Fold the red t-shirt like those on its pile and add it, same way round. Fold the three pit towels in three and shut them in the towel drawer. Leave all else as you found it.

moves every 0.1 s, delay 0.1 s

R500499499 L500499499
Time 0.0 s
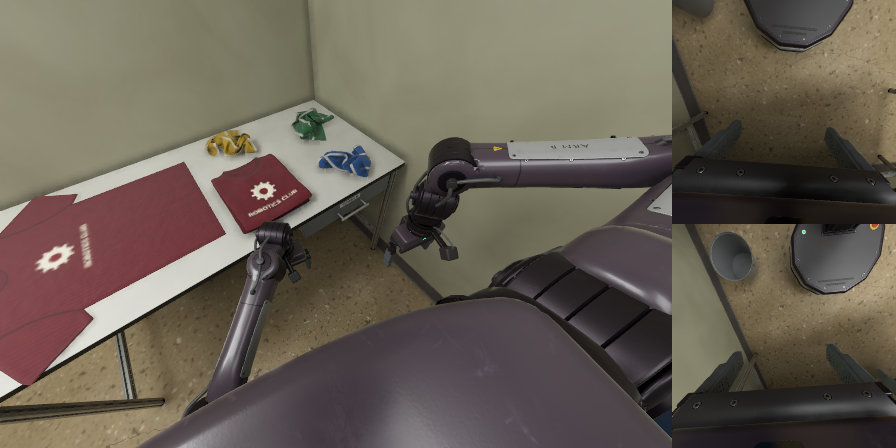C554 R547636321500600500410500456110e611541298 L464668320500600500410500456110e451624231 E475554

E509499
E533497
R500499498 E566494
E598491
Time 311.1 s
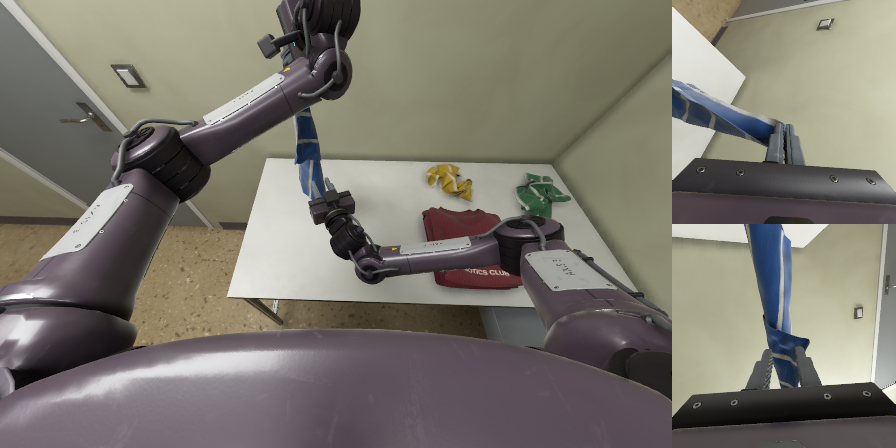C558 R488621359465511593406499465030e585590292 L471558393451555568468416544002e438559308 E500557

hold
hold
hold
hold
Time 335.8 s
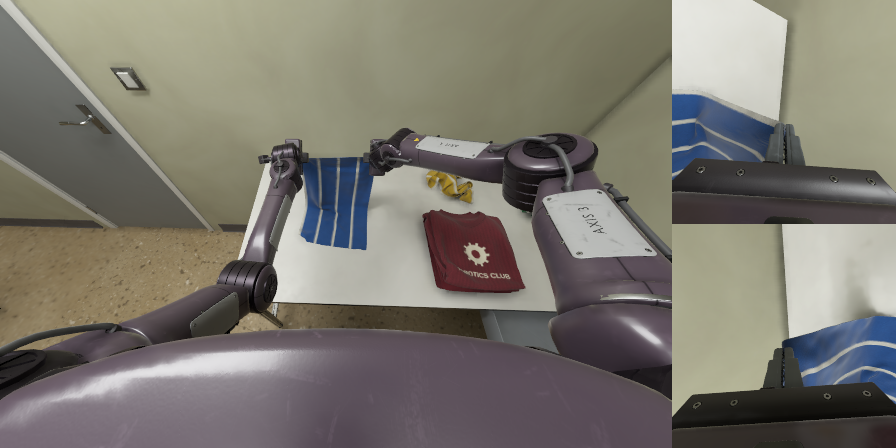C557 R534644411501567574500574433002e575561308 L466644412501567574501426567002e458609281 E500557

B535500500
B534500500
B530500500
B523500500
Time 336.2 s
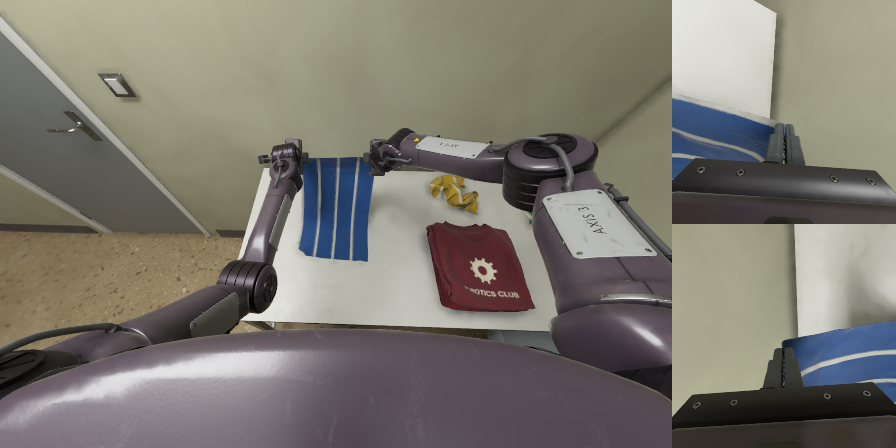C558 R533645409501567574500574433002e576560304 L466645409501567574501426567002e458609277 E500557

B513500500
hold
hold
hold
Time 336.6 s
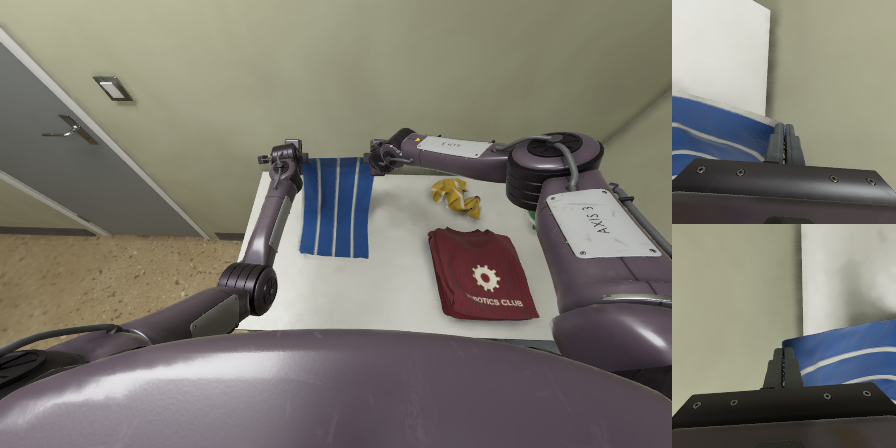C558 R533644409501567574500574433002e577560305 L466644409501567574501426567002e458610277 E500557

hold
hold
hold
hold
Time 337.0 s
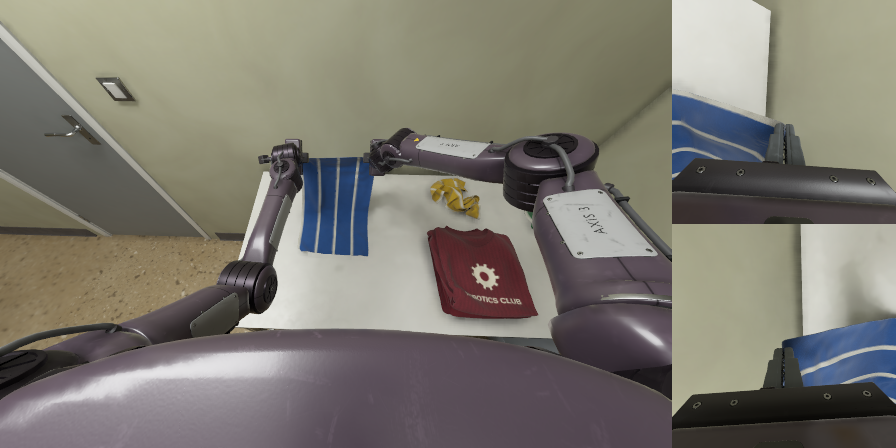C558 R534644410501567574500574433002e576560306 L466645410501567574501426567002e458609279 E500557

hold
hold
hold
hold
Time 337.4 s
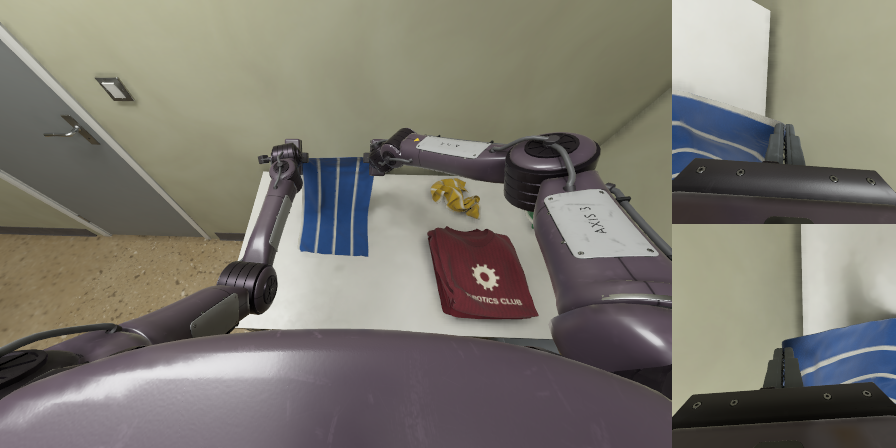C558 R533644410501567574500574433002e576560306 L466644410501567574501426567002e458609278 E500557

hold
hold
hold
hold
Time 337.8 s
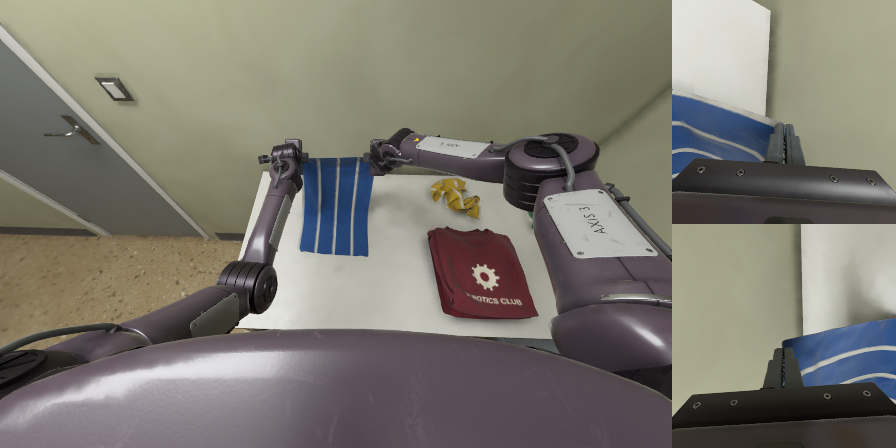C558 R533644410501567574500574433002e576560306 L466644410501567574501426567002e458609278 E500557

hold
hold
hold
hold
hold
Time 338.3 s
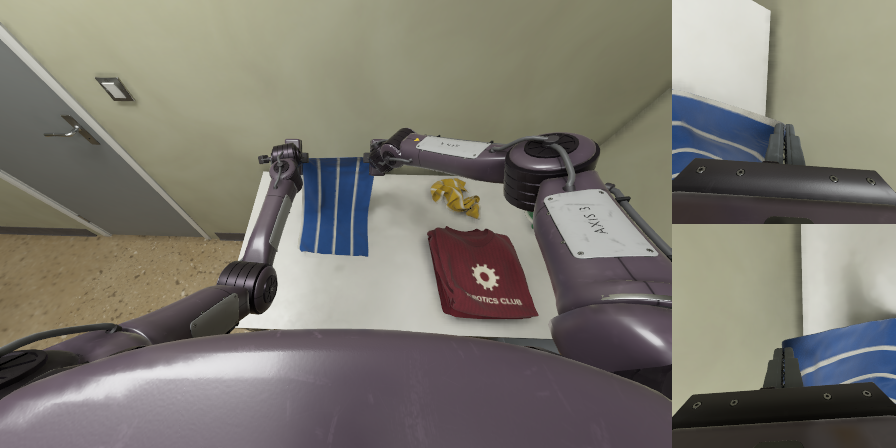C558 R533644410501567574500574433002e576560306 L466644410501567574501426567002e458609278 E500557

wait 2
R499497490 L499497491
R499496482 L499496484
R499496479 L499496482
R499496480 L499496482
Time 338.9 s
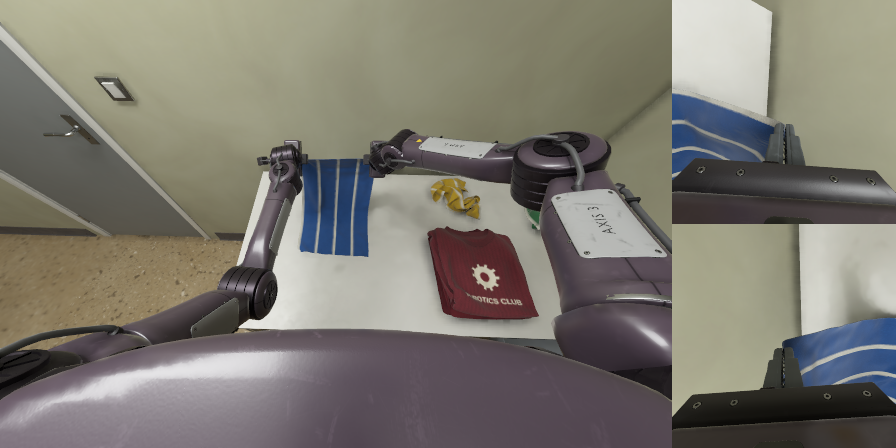C558 R533644406501567574500574433002e579559305 L466644407501567574501426567002e458611275 E500557

R499496481 L498497483
R498497481 L497497484
R498498481 L498497484e491507491
R498497481 L498497483e490507490
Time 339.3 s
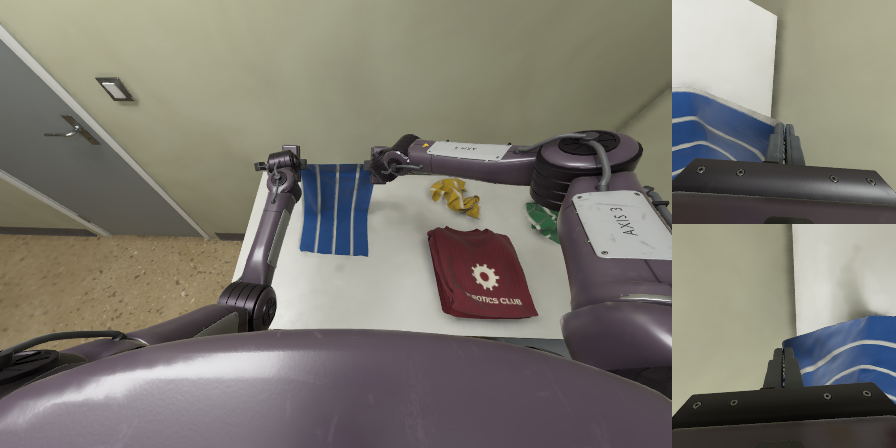C558 R533642397501567574500574433002e586557303 L465642399501567574501426567002e456617268 E500557

R499496481 L498497482
R499496480e506495498 L498496483
R499497480 L499496483
R499498481 L499497483
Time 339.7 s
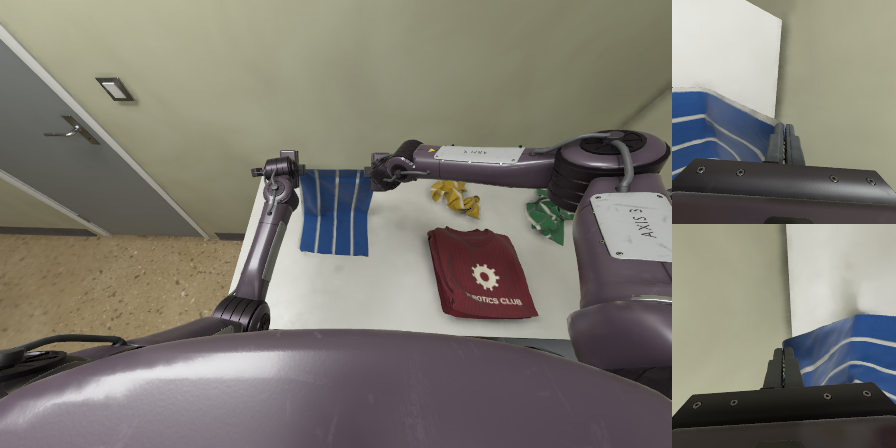C558 R533641390501567574499574433002e589556302 L465641393501567574501426567002e454619263 E500557

R499502482 L499502484
R498505484 L498506485
R499509484 L498509485499500500500
R499511485499499500500 L499511485
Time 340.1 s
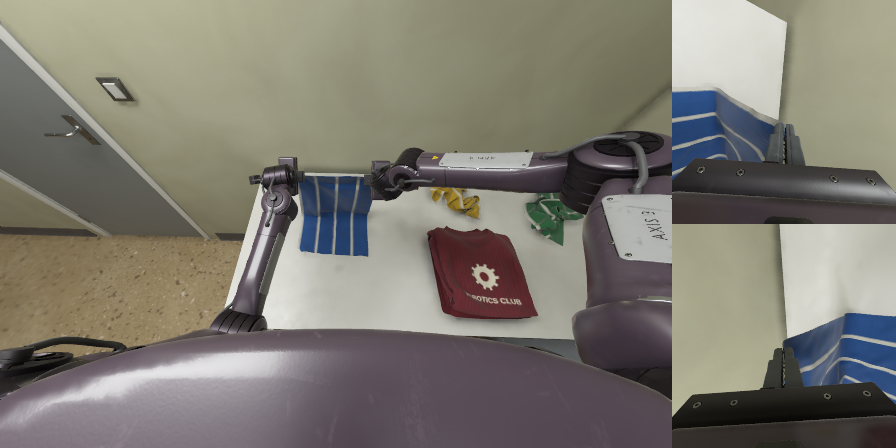C558 R532643382501567574499574433002e592556300 L464643386501567574501426567002e453622256 E500557

R499512485 L499512485
R499512485499500500500 L499512485499500500500
R499512484 L499511486
R499511485499500500500e498503501 L499511486499500500500
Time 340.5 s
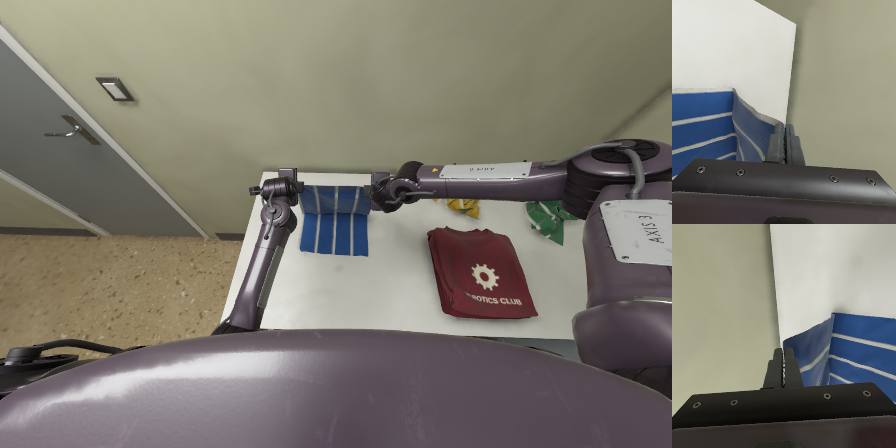C558 R532648377500568573500573432002e593558300 L464648380501568573501427568002e452624251 E500557

R499511485 L499512485
R499511485499500500500 L498512485499500500500
R499512485 L498512485e503501489
R499512485 L499511485499500500500
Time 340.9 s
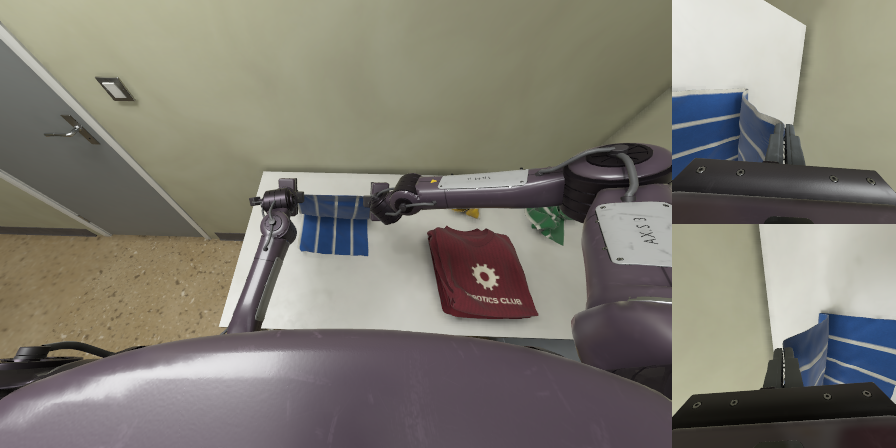C558 R532653370500569572499572431002e594560299 L464654374501569572501428569002e452625244 E500557

R499512485499500500500 L499511485
R499511485 L499512485499500500500
R499511485499500500500 L499512485
R499512485 L499511486499500500500
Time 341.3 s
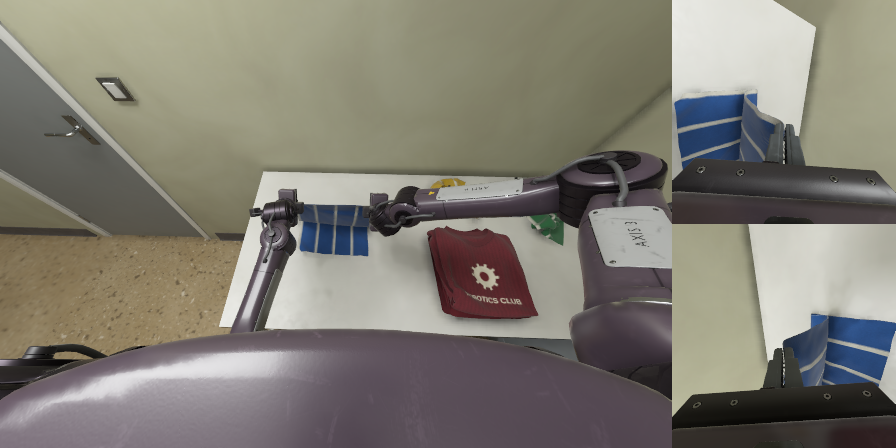C558 R531658365500570572499572430002e594562299 L464659368501570571501429570002e452626239 E500557

R499512485 L499512486
R499511485499500500500e496504501 L499512485
R499511485 L499511485499500500500
R498511485499500500500 L498512485
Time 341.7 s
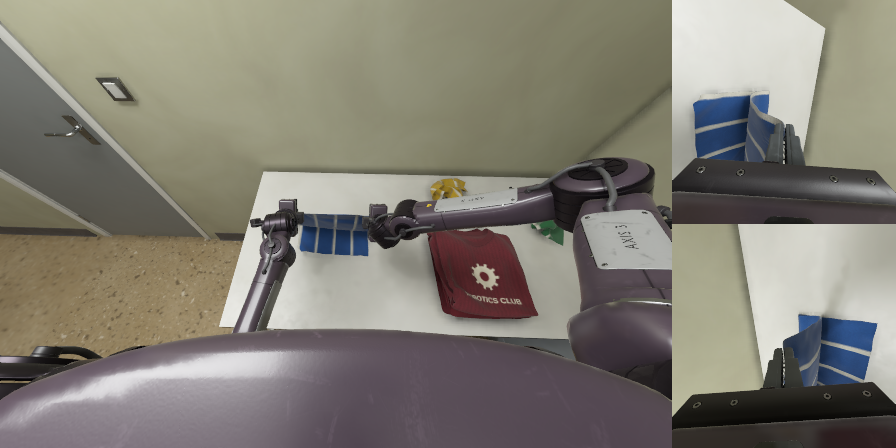C558 R531665358500571571499571429002e593565299 L464665361501571571501429571002e451626232 E500557

R499512484 L498512485499500500500
R499512485499500500500 L499512485
R499512485 L499512485499500500500e503500491
R499512485499500500500 L499512486
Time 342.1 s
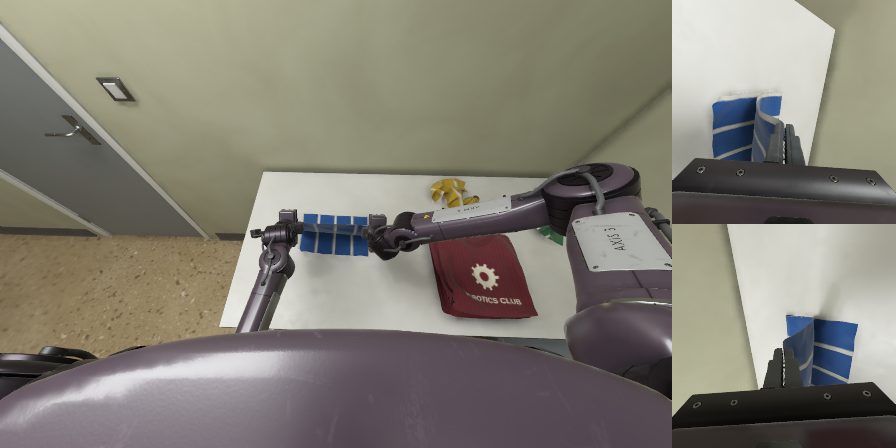C558 R531671352500572570499570428002e592568299 L463671355501572569501431572002e451626227 E500557

R499512485 L499512486499500500500
R499512486499500500500e501512496 L499512486499500500500
R499512486e502512495 L499512485499500500500
R499512485499500500500e498509498 L499512485499500500500
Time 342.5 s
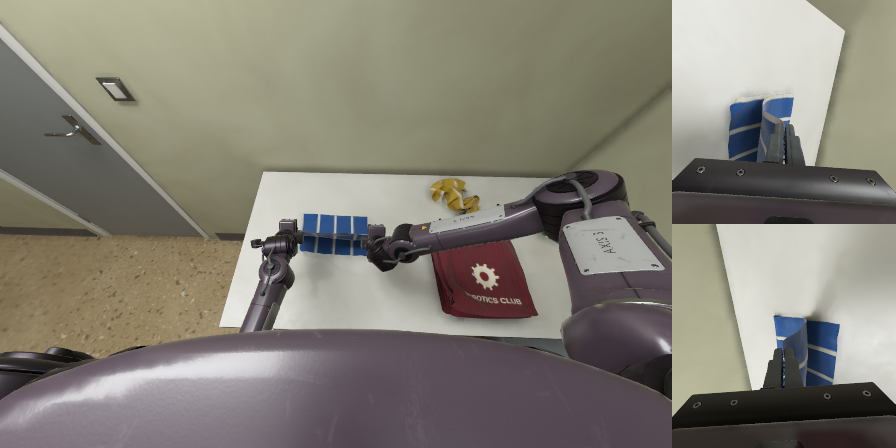C558 R531675346500573569499569427002e592571298 L463675350500573569500431573002e451625223 E500557

R499512485499499500500 L499512485498500500500
R499513485 L498513486
R499512486499500500500e499511496 L498512486499500500500
R499512486498500500500e502514493 L498512486499500500500
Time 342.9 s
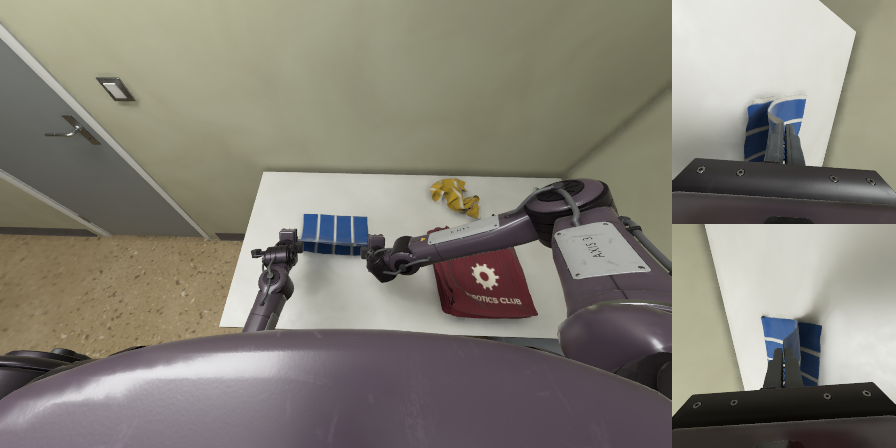C558 R530682339500574568500568426002e591575297 L463682344500574567501433574002e451624218 E500557

R499512485 L499512485
R499512485499500500500 L499512485499500500500
R499512486 L499513486
R499512486499500499500 L499513486499500500500
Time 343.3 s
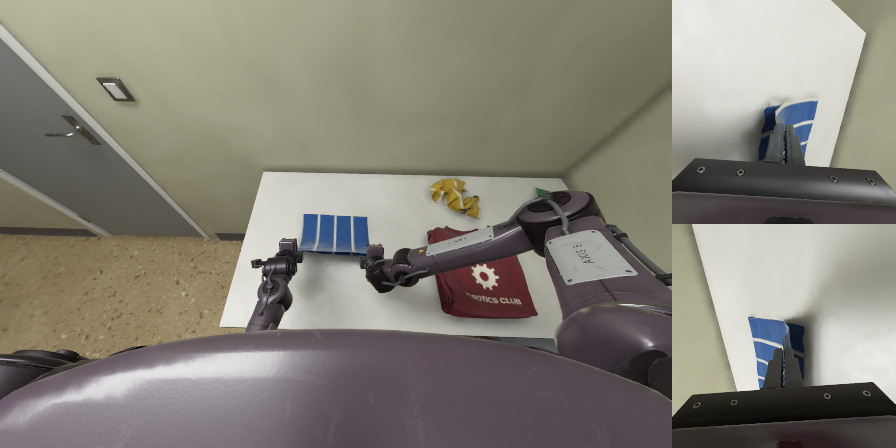C558 R530688334500575566499566425002e590580296 L462687338500575566501434575002e450623214 E500557

R499512486498500499500e498511496 L499512486498500500500
R499512485e501513493 L499512485
R500513485e499512494 L499512486499500500500
R500513486499500500500 L499513486499500500500
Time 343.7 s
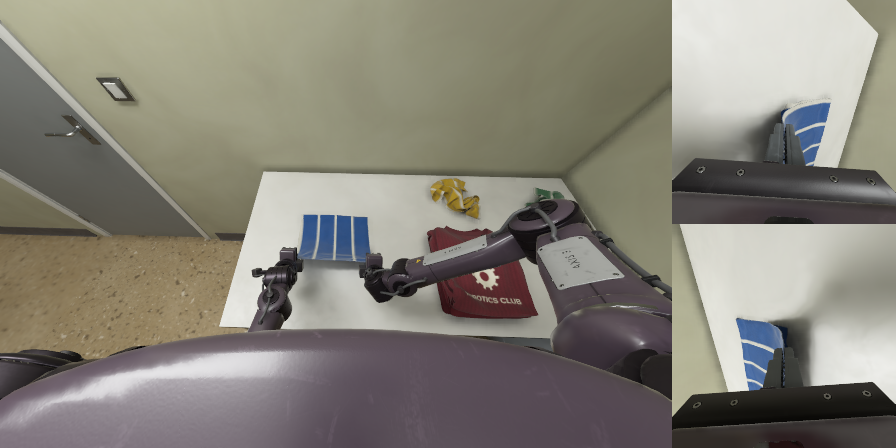C558 R530693327501576565500565424002e589584294 L462693332500576564501436576002e450622211 E500557

R499513486e498511495 L499513486
R499513486499500500500e500513492 L499513486499500500500
R499513487499500500500e499511493 L499513486498500500500
R499513487498500500500e499511493 L499513486
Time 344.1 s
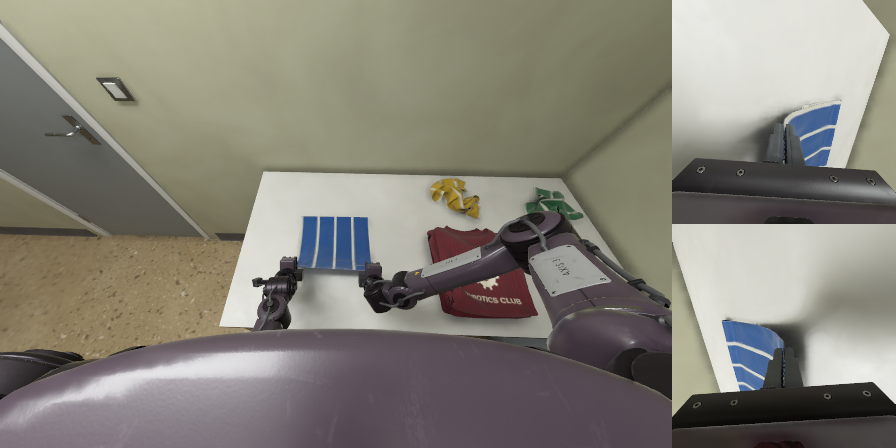C558 R530699322501577564500564423002e588589291 L462699326500578563500437578002e449622208 E500557

R499513486e500512491 L499514486499500500500
R500512487499500500500e499511492 L499512487499500500500
R500507491 L500507492499500500500
hold
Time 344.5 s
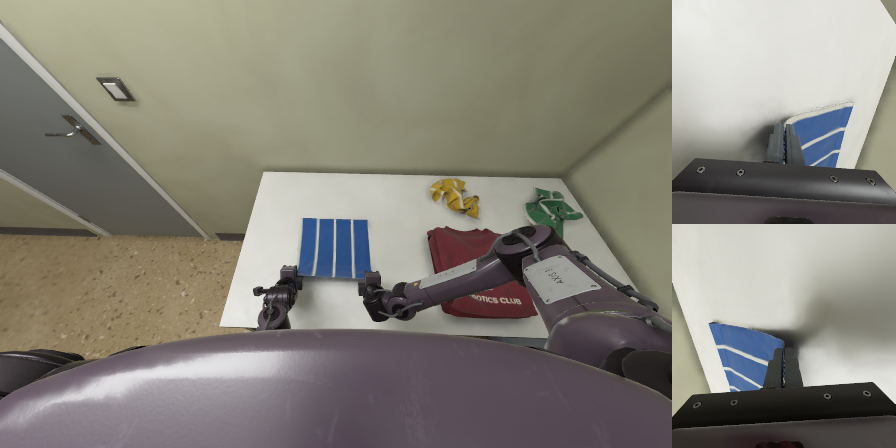C558 R530705317501579562500562421002e587594289 L462705321500579562500438579002e449621207 E500557

hold
hold
hold
hold
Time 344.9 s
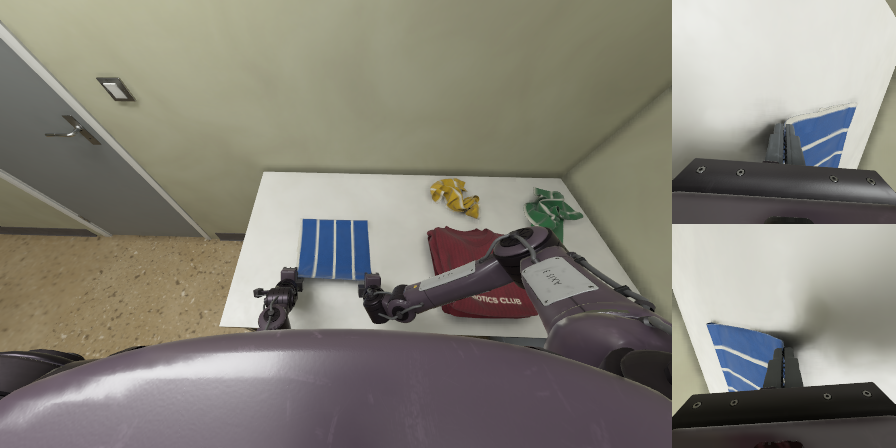C558 R530705316500579562500562421002e587594289 L462705321500579562500438579002e449621207 E500557

hold
R500500500 L500500500
hold
hold
R500499499
